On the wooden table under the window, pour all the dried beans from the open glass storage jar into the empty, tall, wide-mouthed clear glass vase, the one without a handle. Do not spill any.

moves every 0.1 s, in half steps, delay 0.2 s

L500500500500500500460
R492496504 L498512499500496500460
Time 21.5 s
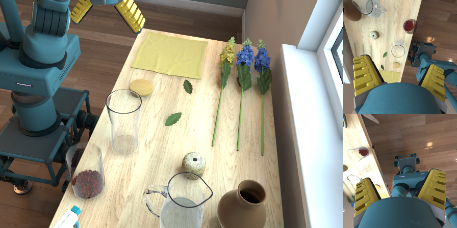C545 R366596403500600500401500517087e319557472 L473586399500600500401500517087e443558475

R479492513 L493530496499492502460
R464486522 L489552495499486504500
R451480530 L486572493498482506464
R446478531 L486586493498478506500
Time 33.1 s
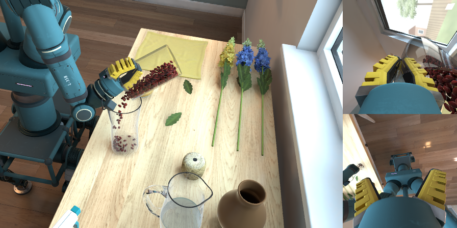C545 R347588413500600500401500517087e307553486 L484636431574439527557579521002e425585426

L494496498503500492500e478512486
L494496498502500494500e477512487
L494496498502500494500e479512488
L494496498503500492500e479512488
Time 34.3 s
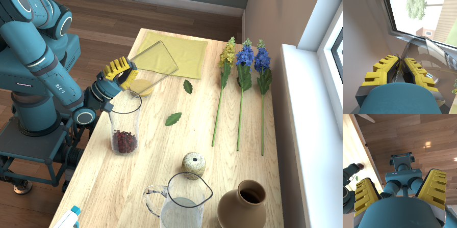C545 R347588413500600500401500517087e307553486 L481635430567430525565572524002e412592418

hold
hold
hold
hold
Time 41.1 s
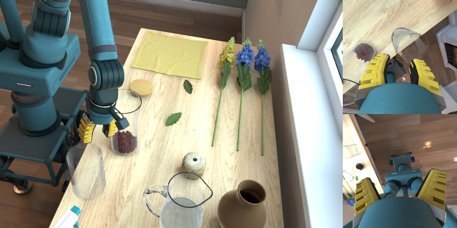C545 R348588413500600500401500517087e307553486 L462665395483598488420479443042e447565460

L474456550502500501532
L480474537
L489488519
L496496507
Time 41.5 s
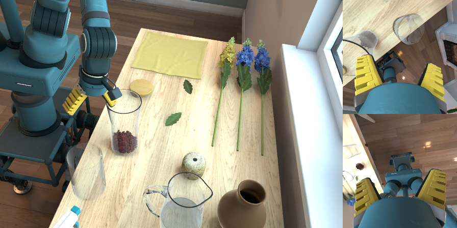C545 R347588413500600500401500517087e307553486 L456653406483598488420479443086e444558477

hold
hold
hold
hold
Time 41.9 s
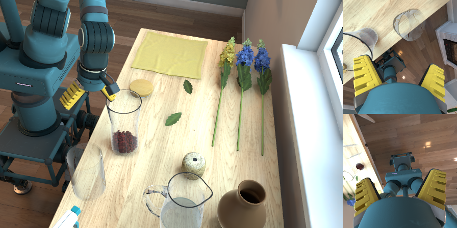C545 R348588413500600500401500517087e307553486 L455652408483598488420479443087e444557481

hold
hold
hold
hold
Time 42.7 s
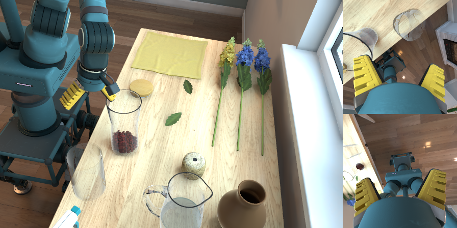C545 R347588413500600500401500517087e307553486 L455652408483598488420479443087e444557481

hold
hold
hold
hold
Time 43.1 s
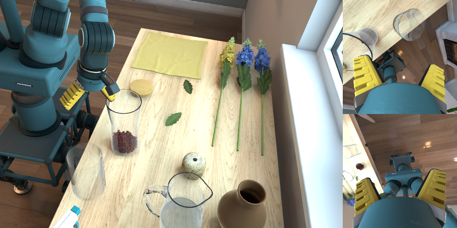C545 R347588413500600500401500517087e307553486 L455652408483598488420479443087e444557481

hold
hold
hold
hold
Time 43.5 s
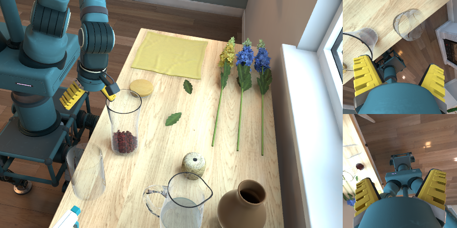C545 R347588413500600500401500517087e307553486 L455652408483598488420479443087e444557481

done
